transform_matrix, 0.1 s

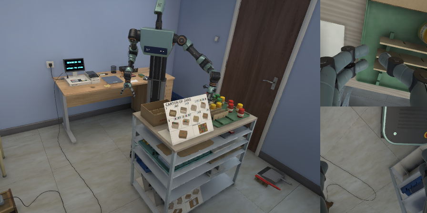R 96 -280 801, 0 1 -100, -9 100 1, 126, tips 0 -75 146, 12 74 147, -12 74 147. L 453 551 1014, 7 -5 -100, -80 59 -9, 13, tips 0 16 145, 12 -14 146, -12 -15 146. Base. Camera 2151 357 1751, -89 -11 -45, -17 98 9
right matrix: -0.996 -0.086 0.003 0.096 -0.086 0.996 0.012 -0.280 -0.004 0.011 -1.000 0.801; gripper: 0.126; thumb: 0.000 -0.075 0.146; index: 0.012 0.074 0.147; middle: -0.012 0.074 0.147
left matrix: -0.596 -0.800 0.070 0.453 -0.803 0.594 -0.050 0.551 -0.001 -0.086 -0.996 1.014; gripper: 0.013; thumb: 0.000 0.016 0.145; index: 0.012 -0.014 0.146; middle: -0.012 -0.015 0.146
base: 0.000 0.000 0.000

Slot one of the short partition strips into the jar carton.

right matrix: -0.996 -0.086 0.002 0.098 -0.086 0.996 0.009 -0.277 -0.003 0.009 -1.000 0.802
left matrix: -0.595 -0.801 0.068 0.455 -0.804 0.593 -0.052 0.555 0.002 -0.086 -0.996 1.010
